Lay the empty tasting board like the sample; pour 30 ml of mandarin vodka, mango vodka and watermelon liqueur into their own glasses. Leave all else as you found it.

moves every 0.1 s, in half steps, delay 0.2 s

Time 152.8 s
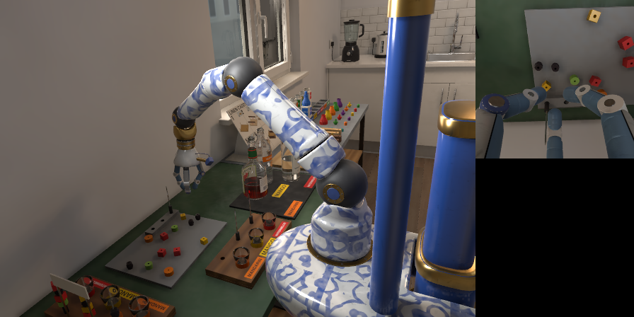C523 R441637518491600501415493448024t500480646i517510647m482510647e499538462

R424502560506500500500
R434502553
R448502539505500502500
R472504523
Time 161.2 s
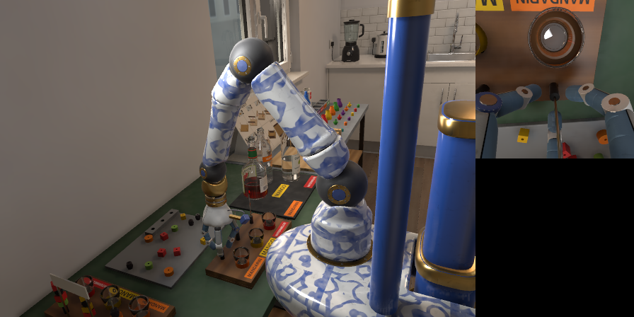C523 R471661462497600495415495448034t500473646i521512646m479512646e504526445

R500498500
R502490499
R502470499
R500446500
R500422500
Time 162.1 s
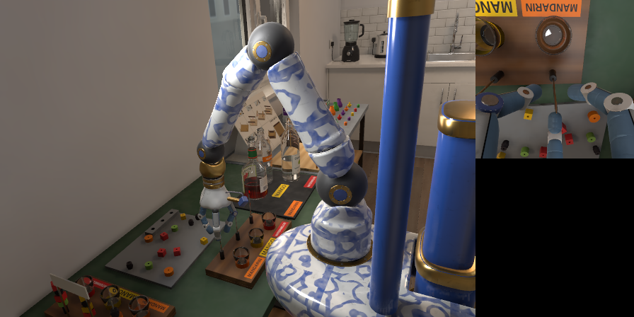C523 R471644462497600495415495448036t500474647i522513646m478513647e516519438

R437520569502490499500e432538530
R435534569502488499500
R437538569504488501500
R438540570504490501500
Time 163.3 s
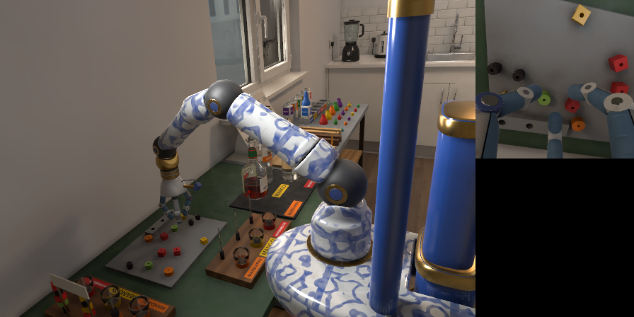C523 R431657504501600498428499430036t500474647i522513646m478513647e485552462

R492506507
hold
R500500500501500502500
hold
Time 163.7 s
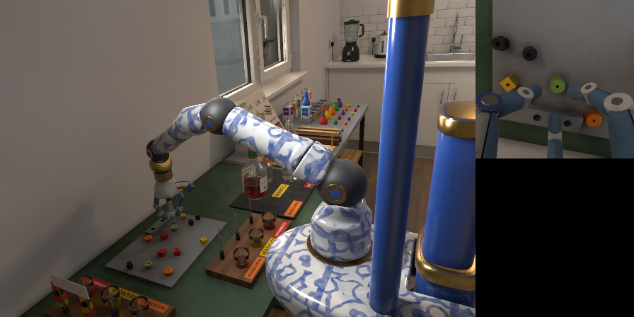C523 R426661510501600500431501428036t500474647i522513646m478513647e482561465

R499502498
R501514496
R502530493
R502538493
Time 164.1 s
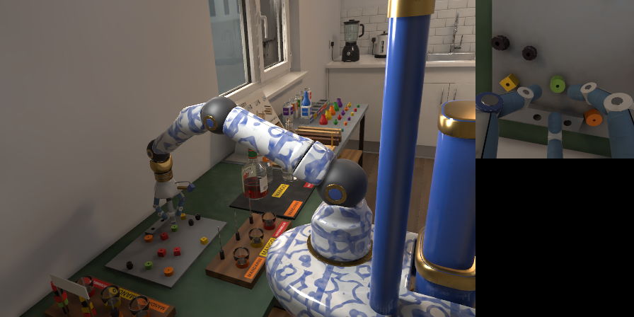C523 R426661510500600500431500428036t500474647i522513646m478513647e482561465

R501536496
R500526500
R500518500
R500510500
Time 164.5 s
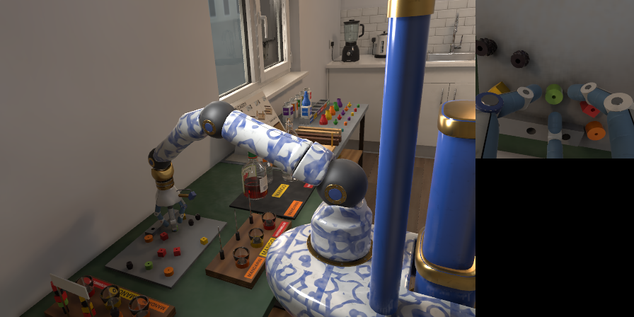C523 R426669509500600500431500428036t500474647i522513646m478513647e481564466

hold
hold
Rt500503500i498499500m502498500
Rt500505500i496498500m504497500
Rt500505500m504497500
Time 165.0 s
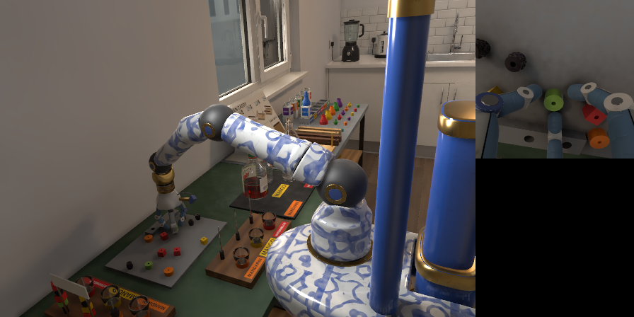C523 R426671509500600500431500428036t500474647i522513646m478513647e480566466

Rt500505500i496498500m505497500
Rt500505500i496497500m505497500
Rt500505500m505497500
Rt500505500i496497500m505497500
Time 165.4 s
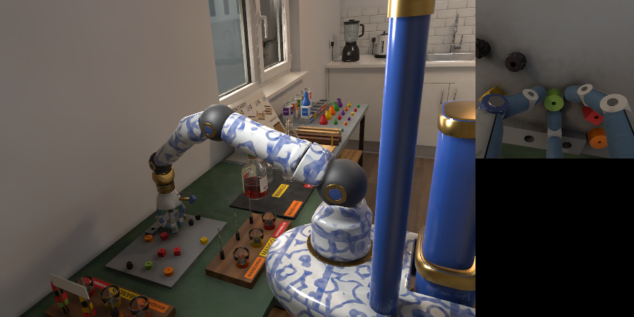C523 R426671509500600500431500428024t500480647i518511646m483510647e480566466

Rt500501500i499500500m502499500
Rt500504498i495497498m506497497
Ri494497497m506496496
R502496499
R506476500t500504498m505497497
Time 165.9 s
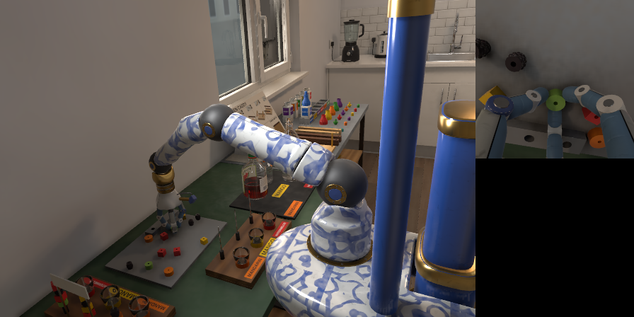C523 R426671509500600500431500428019t500483647i516510647m485509647e480566466

R517454500500502500500
R544448499500506500500e524440485
R573448496500508500500e536424483
R585452496498510501500e546422486
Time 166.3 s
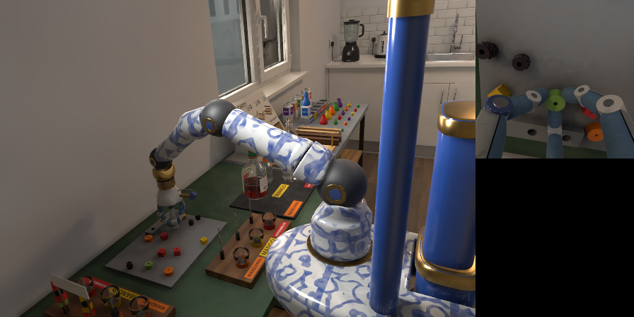C523 R427666509500600500430500428018t500484646i516509646m486508646e482561465

R588456497497510499500
R590460496499510498500
R592460496499510498500
R592458496499510498500
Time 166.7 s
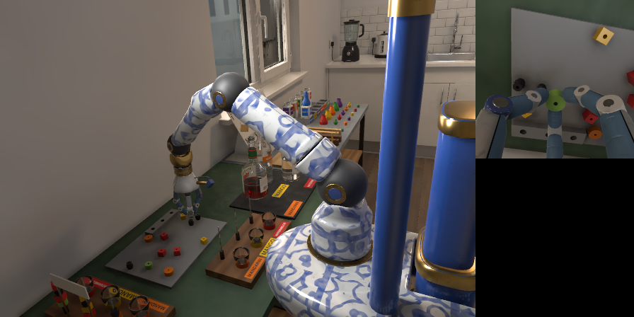C523 R445655508499600500425500433018t500484646i516509646m486508646e492544462

R590460496499512498500
R590460496497510499500
R590458496497510499500
R590458496499510498500
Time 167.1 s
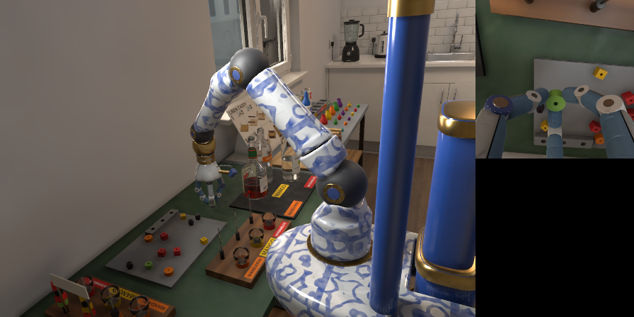C523 R465647508499600501420500440018t500484646i516509646m486508646e504531459

R588460497499510498500
R575466497499508498500
R556476497499506498500
R531486498497504499500
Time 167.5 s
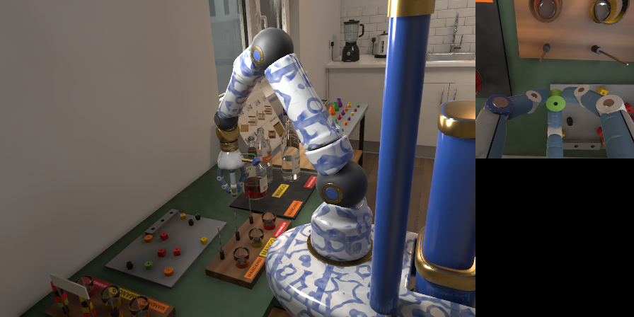C523 R484637507499600501416500446018t500484646i516509646m486508646e518522454

hold
R501500502
hold
R502500499
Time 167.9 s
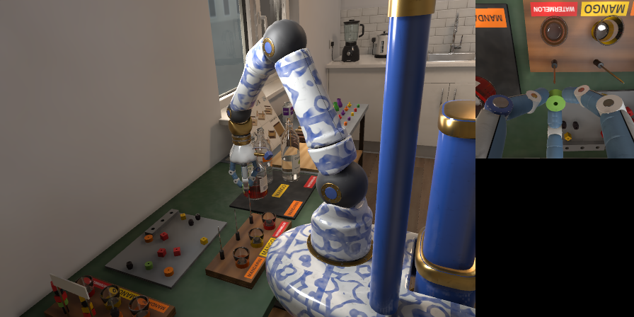C523 R492634507499600500414499448018t500484646i516509646m486508646e523519452

R509508497
R517516494
R511516496
R504514499
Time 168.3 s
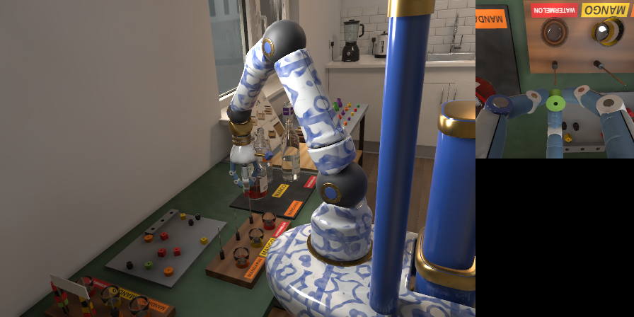C523 R493635507500600500415500448018t500484646i516509646m486508646e523519452

R500516500
R500518500
R500526500
R500534500502500499500i495497497m504496498
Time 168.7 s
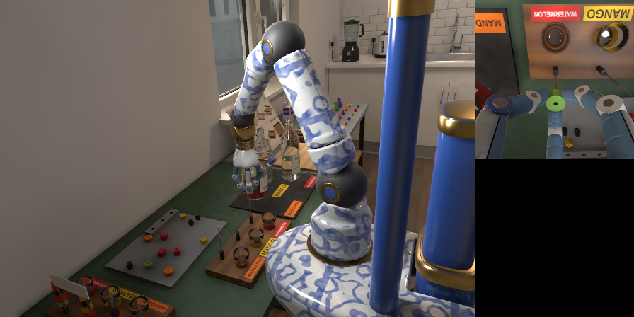C523 R495638506500600500414500448018t500484646i516509646m486508646e522520453

R500542500
R500550500
R500554500
R500552500e475526526
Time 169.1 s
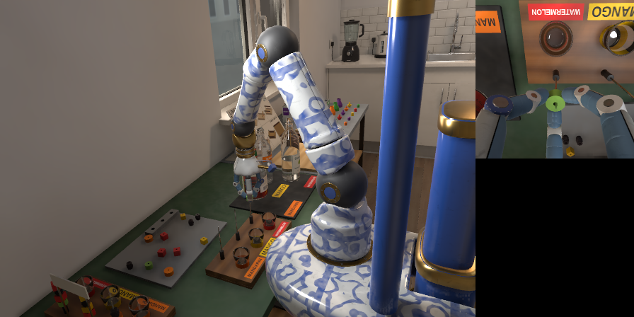C523 R495646506500600500415500448018t500483646i516509646m485508647e519523457

R500546500e478524522
R500536500e486518520
R500520500
hold
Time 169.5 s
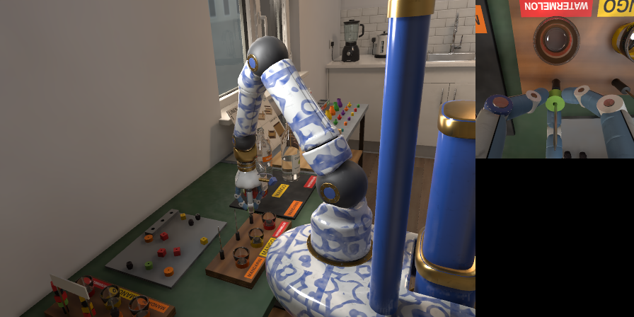C523 R495657506500600500414500448018t500483646i515509646m485508647e514528463

hold
hold
Rt500503499i497498499m504498499
Rt500501500i499499500m501499500
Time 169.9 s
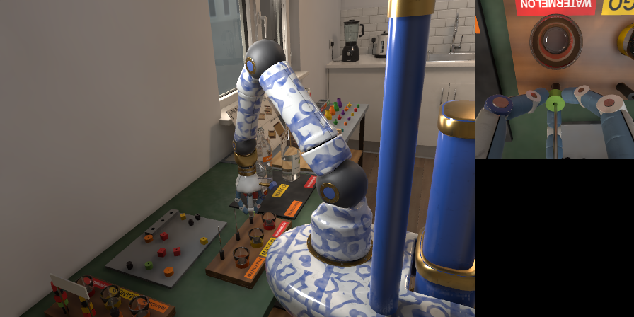C523 R495660506500600500414500448018t500483646i515509646m485508647e513530464

R500498500t500499500i501500500m499500500
Rt500499500i501501500
Rt500498499i502501499m498501499
Rt500498500i502501500
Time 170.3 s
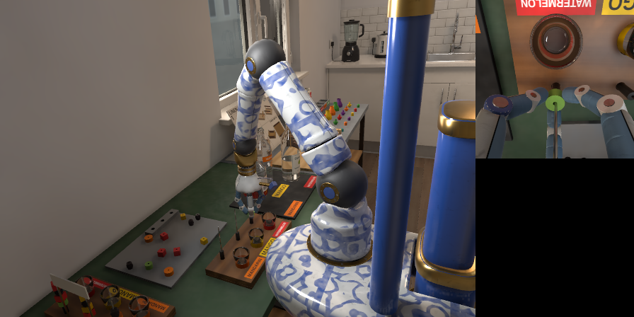C523 R495660506500600500414500448020t500482647i517509646m484508647e513529464

Rt500494500i505503500m494504500
Rt500492500i506504500m493505500
Ri504502500
Ri502501501
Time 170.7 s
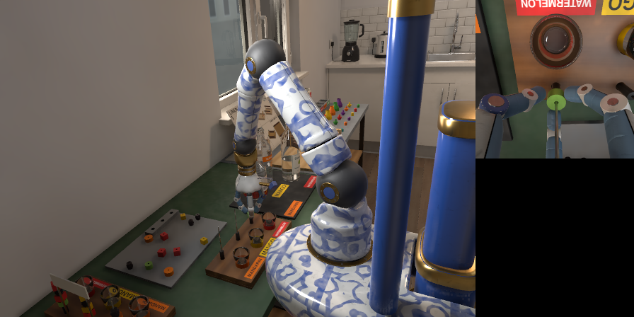C523 R495660506500600500414500448029t500478647i520511646m481510647e513529464

Rm499501500
R500496500
R500490500
R502470499
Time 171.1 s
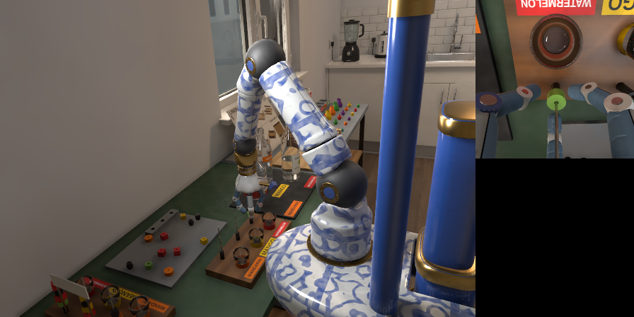C523 R495660506500600500414500448038t500473646i523513647m477513646e513529464

R502446499
R500420500
R495408498
R471426485498504501500
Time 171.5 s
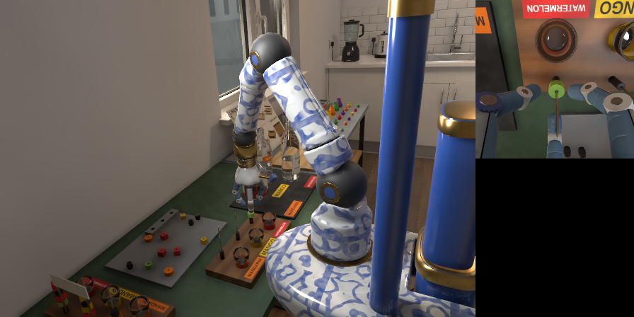C523 R495651506500600500414500448038t500473646i523513647m477513646e516526460

R444454473498510501500
R422494466499512498500
R414524460499514498500
R412536459500516500500
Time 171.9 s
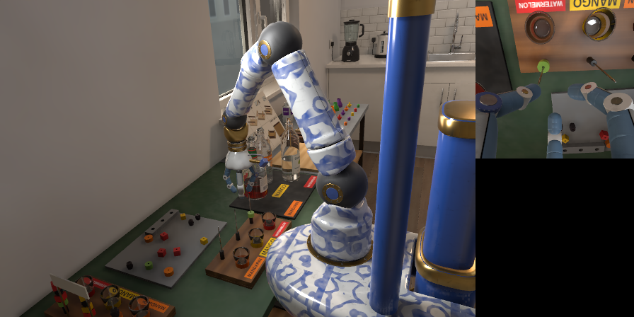C523 R486637502500600500412500452038t500473646i523513647m477513646e520520451

R411538457501516502500
R411540457501516502500e438532488
R412540459499514503500e437536484
R412540459499514503500e440538485
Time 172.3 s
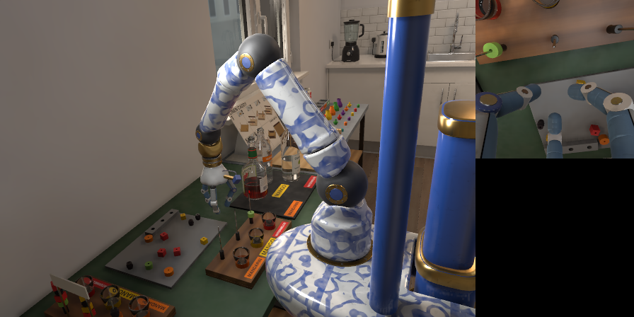C523 R467645492501600500407501463038t500473646i523513647m477513646e508525449

R413538458501516502500
R413538458501516502500
R414538460501514502500
R429532466501512502500
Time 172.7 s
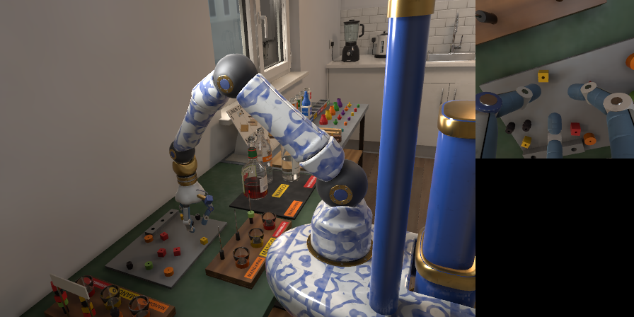C523 R448654483501600500403501475038t500473646i523513647m477513646e494534446

R447524474501510502500
R472512486
R492502496
R500500500
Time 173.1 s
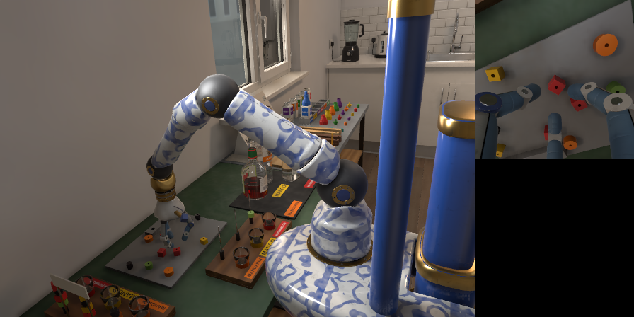C523 R434661475501600500401501483038t500473646i523513647m477513646e484543442

hold
R500502500
R502514499500502500500
R504528499500504500500
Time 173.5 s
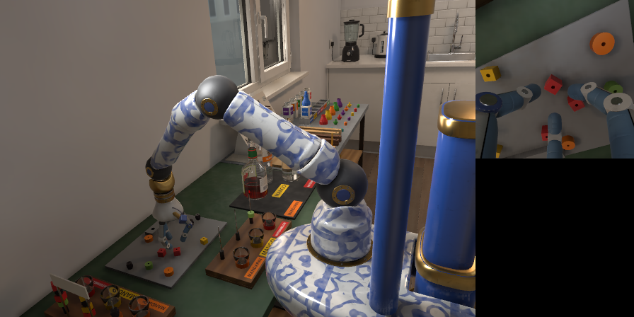C523 R433661475500600500401500483038t500473646i523513647m477513646e484544442

R504536499500506500500
R504536499500506500500
R502528499
R501518502500502500500
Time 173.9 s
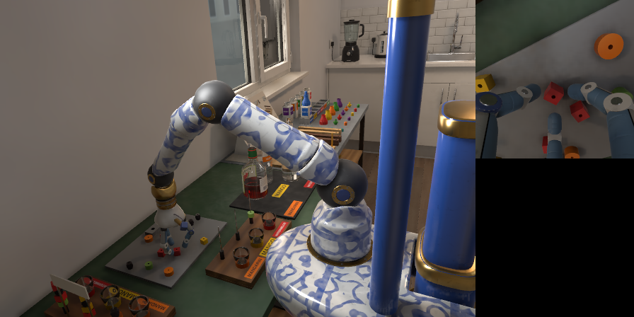C523 R434667475500600500401500487038t500473646i523513647m477513646e482546442

hold
hold
hold
R500500500
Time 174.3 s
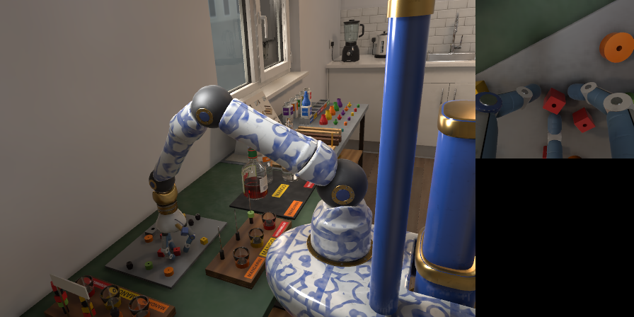C523 R434671475500600500401500488038t500473646i523513647m477513646e480549443

Rt500502500i497498500m502499500
Rt500505500i495497500m504498500
hold
Rt500505500i495497500m504498500
Rt500505500i495497500m504498500
Rt500505500i495497500m504498500
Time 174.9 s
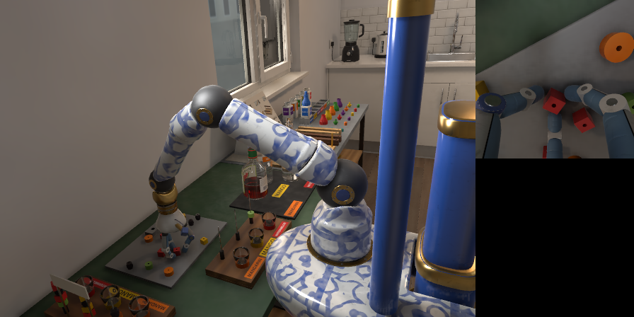C523 R434671475500600500401500488029t500477646i519511647m480512646e480549443

Rt500505500i495497499m504497500
Rt500505500i499500499m500500499
Rt500502499i495497498m504498498
Rt500503498i493496497m507496497
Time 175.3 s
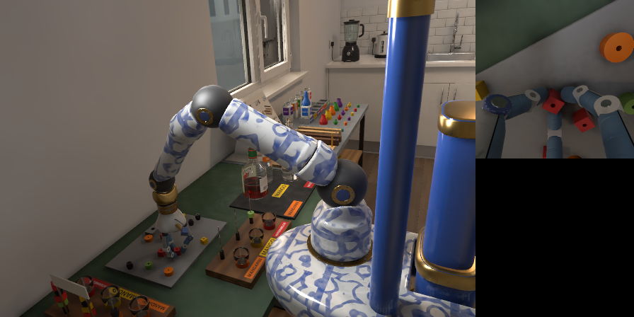C523 R434671475500600500401500488021t500482647i515508647m482510647e480549443

R502496499i493496497
R505476502t500504498i493497497m508496497
R515454507500498500500
R541448520500492500500
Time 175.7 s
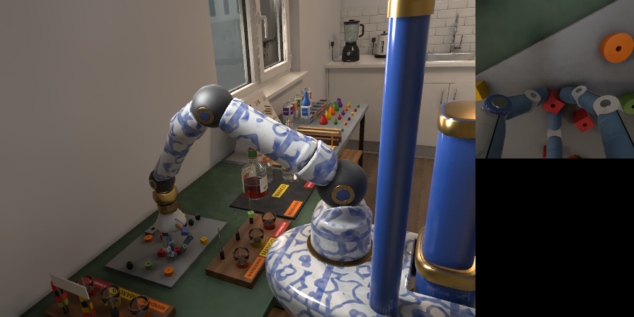C523 R434670475500600500401500488019t500483646i514507647m483509647e480549443

R564450533500486500500m507497497
R575454539500484500500
R578458543499484498500
R580460542499484498500
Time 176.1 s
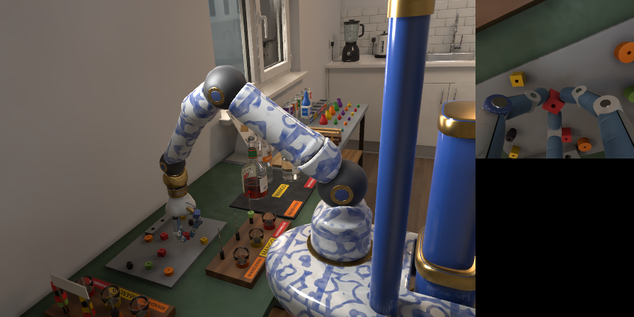C523 R444659481499600500402499481019t500483646i514508647m483510646e488539445

R580460540499484498500e551464512
R580460540499484498500e549468508
R578460541499484498500
R578460541499484498500
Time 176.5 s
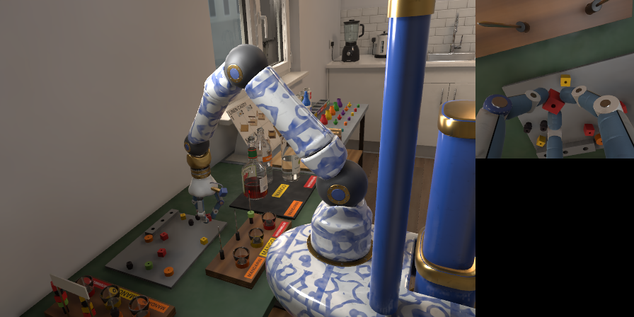C523 R462650490499600500405500468019t500483646i514508647m483510646e501530449

R580460540499484498500
R580458542499484498500
R578460541499484498500
R565466535500486500500
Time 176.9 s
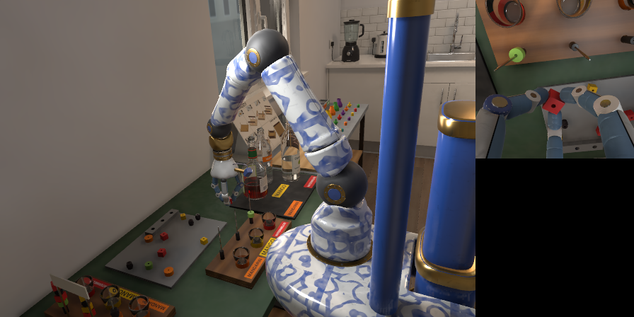C523 R479640500500600500410500457019t500483646i514508647m483510646e513523451

R549474525500490500500
R528486514
hold
R500500500501500497500
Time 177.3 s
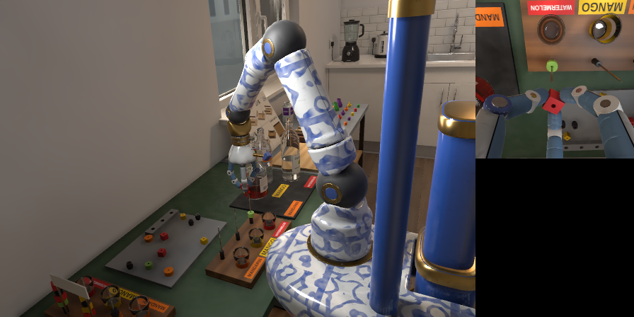C523 R492634507499600500414499449019t500483646i514508647m483510646e522520451

hold
hold
R507510495
R513520489
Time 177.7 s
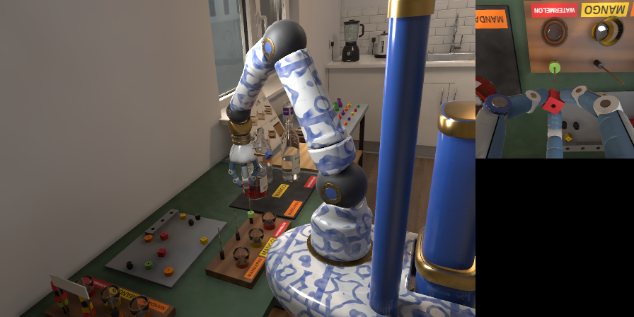C523 R492634507500600500414500448019t500483646i514508647m483510646e523519451

R510518492i493498497
R503514497
R500516500
R498518501
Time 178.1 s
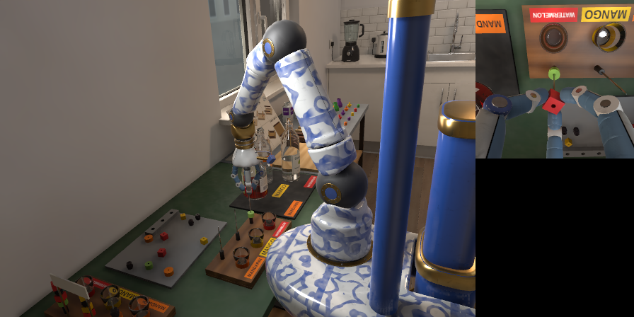C523 R494637505500600500414500448019t500483646i514508647m483510646e523519452

R500522500
R500526500
R500534500
R500542500
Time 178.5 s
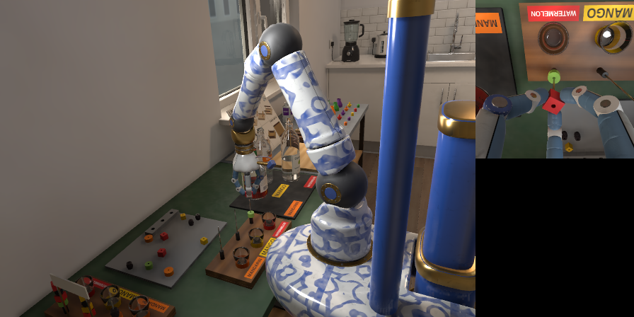C523 R494642505500600500414500448019t500483646i514508647m483510646e521521454

R500544500
R500542500
R500538500
R500528500
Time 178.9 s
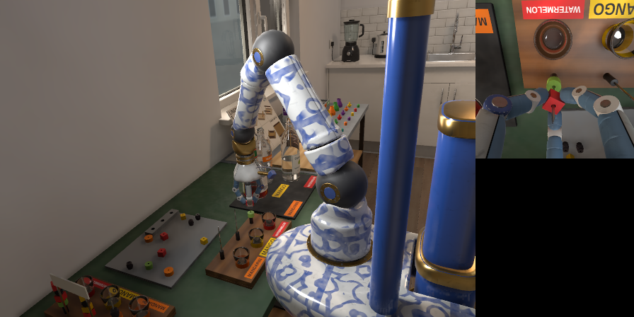C523 R494651505500600500414500448019t500483646i514508647m483510646e517524458

R500514500
hold
R500500500
hold
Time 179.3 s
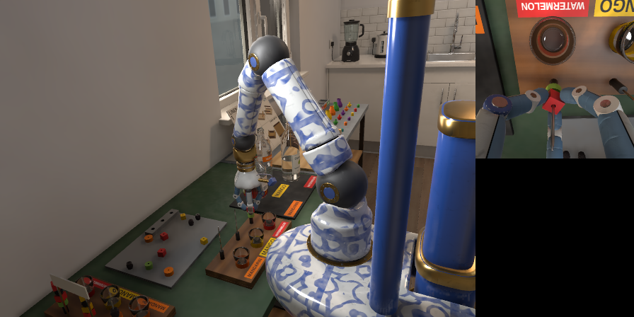C523 R494656505500600500414500449019t500483646i514508647m483510646e515527462

Rt500503499i495499498m505497498
Rt500501500i498500500m502499500
Rt500499500i501500500m499500500
Rt500499500i501501500m499501500
Rt500498499i502501499m499501499
Rt500497500i502501500m498501500
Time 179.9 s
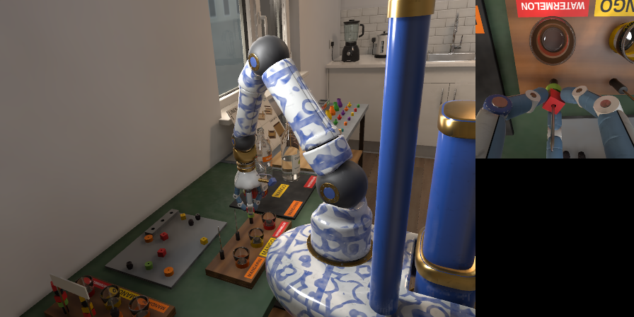C523 R494656505500600500414500449021t500482647i515508647m482510647e515527462

Rt500495500i505503500m496503500
Ri505503500m497502500
Rt500497500m499501500
hold
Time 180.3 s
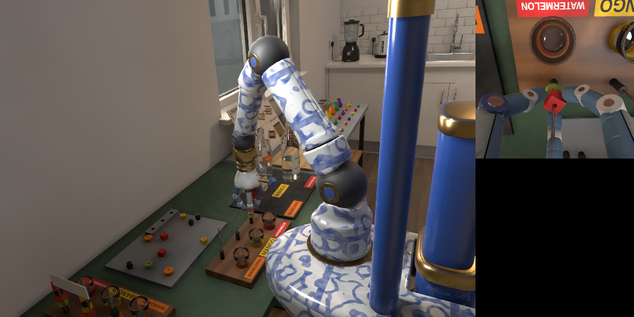C523 R494656505500600500414500449027t500479646i518510647m480511647e515527462

hold
R500496500
R500490500
R502468499
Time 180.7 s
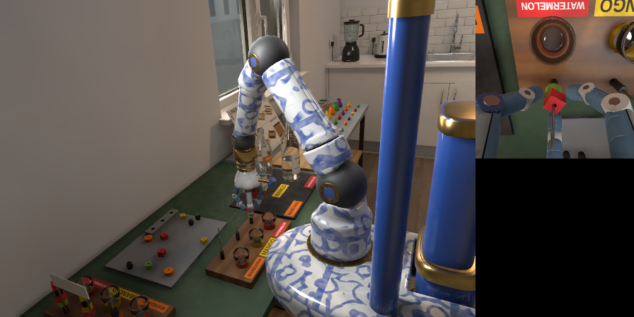C523 R494656505500600500414500449033t500476646i521512647m479512647e515527462

R500444500e516476467
R492426503500498500500
R479422507500494500500
R450464520500482500500
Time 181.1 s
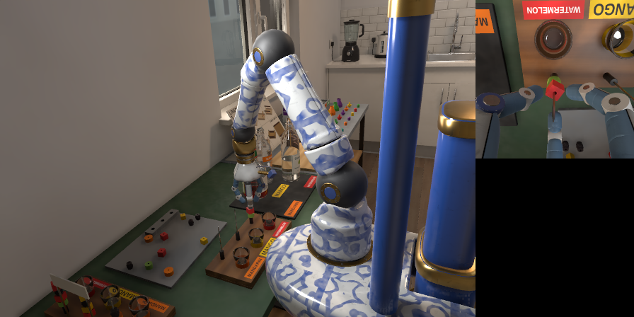C523 R494647506500600500414500448033t500476646i521512647m479512647e517524458

R420514532497470499500
R408542539497466499500
R409546538500466500500
R411546535503464501500
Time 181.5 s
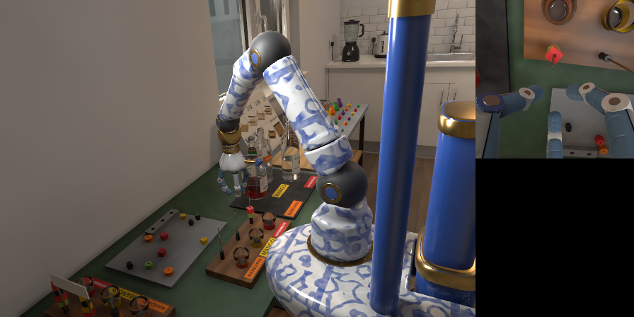C523 R481643511501600499424500435033t500476646i521512647m479512647e515525457

R409548536501464502500
R408548539501464502500e447572537
R413546537501466502500
R424540531501470502500
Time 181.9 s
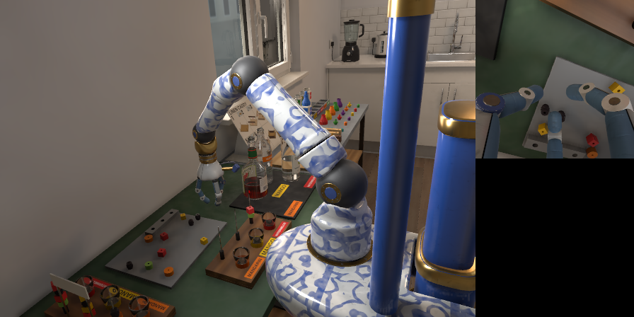C523 R461653518501600499444500417033t500476646i521512647m479512647e503538468

R441532525503476503500
R469518513503488503500
R490506501
hold
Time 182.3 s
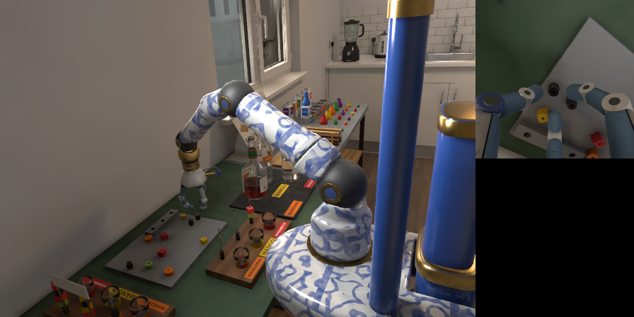C523 R446661524501600500462500408033t500476646i521512647m479512647e494553474

hold
R498516501
R496532499
R496538499
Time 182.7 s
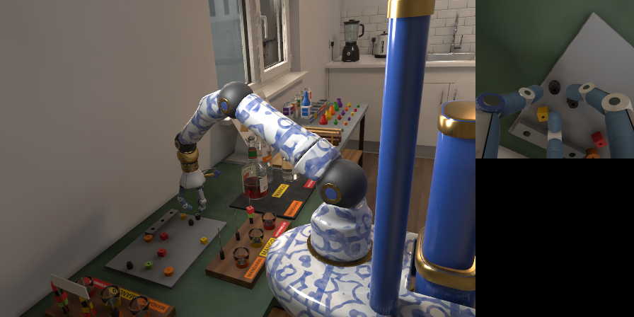C523 R446661524500600500462500408033t500476646i521512647m479512647e493554474

R499536498
R502528499
R501518502
R500508500
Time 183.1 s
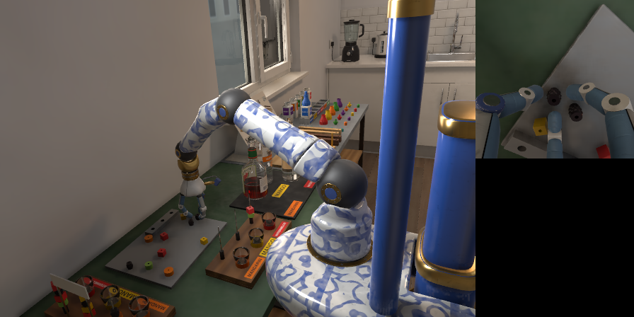C523 R445669524500600500462500408033t500476646i521512647m479512647e491559476

R500502500
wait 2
Rt500504500i495498500m505497500
hold
Rt500504501i495497500m505497500
